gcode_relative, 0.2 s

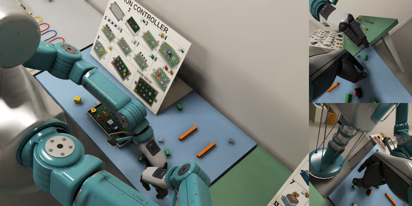R 278 -273 873, 0 4 -100, -19 98 4, 14, tips 15 26 124, 16 66 125, 6 44 73. L 337 -213 833, 0 -2 -100, -10 99 -3, 0, tips 15 -36 124, 16 -57 125, 6 -44 70. Base. Camera -57 -648 1917, 42 47 -78, 76 -65 1

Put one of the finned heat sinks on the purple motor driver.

T1 G91 G1 X35.4 Y-23.2 Z-14.4 A0.0 B0.0 C0.0 S18.0
T1 M100 (thumb) -0.5 -3.1 0.5
T1 M100 (index) -0.9 4.4 0.6
T1 M100 (middle) 0.0 -0.6 1.2
T2 G91 G1 X5.8 Y26.0 Z14.4 A0.0 B-0.1 C8.8 S0.0
T2 M100 (middle) 0.0 -0.1 -1.3
